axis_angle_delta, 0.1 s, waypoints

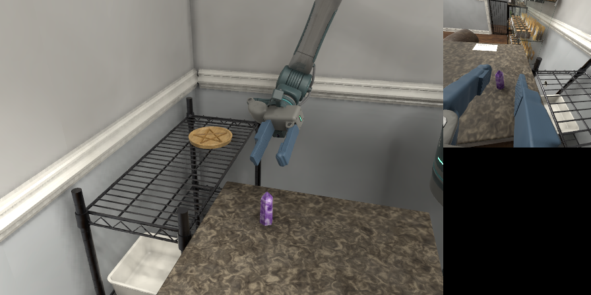R 584 276 116, 15 89 -43, 96 -23 -16, 48. Camera 401 1020 526, 30 -84 -45, -95 -33 -3

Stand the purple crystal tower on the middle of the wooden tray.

position: -1.1 2.6 -0.3; rotation: -0.61 -0.41 0.68 9.5
